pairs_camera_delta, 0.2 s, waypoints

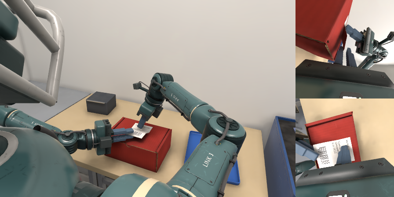R -27 103 828, -37 76 54, 39 -40 83, 0. L -65 126 756, 91 -7 40, 7 -94 -32, 11. Base. Camera 561, 2 -90 -44

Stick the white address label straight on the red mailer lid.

R: position x=+1 y=+5 z=+3 rotation rx=-0.4 ry=+0.1 rz=-0.2 | L: position x=-1 y=+0 z=+1 rotation rx=-0.1 ry=+0.1 rz=+0.0 | base forward=+0 left=+0 turn_left=+0.0
